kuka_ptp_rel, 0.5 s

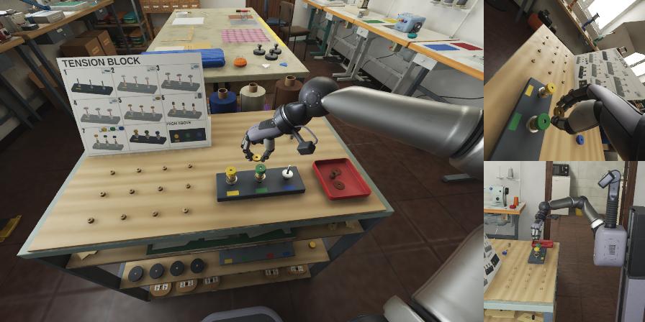R joints 143 52 49 108 -42 -51 -31, 459 -90 126, 2 2 -100, 39 92 3, 17, tips 13 25 104, 20 54 105, 5 55 105, -8 36 47. Torso joints 618. Base. Head -7 47. Camera 130 -11 471, 68 -8 -73, -12 -99 0

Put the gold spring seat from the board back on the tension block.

PTP_REL {A1 2.23, A2 10.06, A3 -4.47, A4 -1.39, A5 -2.40, A6 -6.45, A7 -7.52}
GRIP(1.8)
SET_thumb({thumb_x 0.7, thumb_y -1.6, thumb_z 1.1})
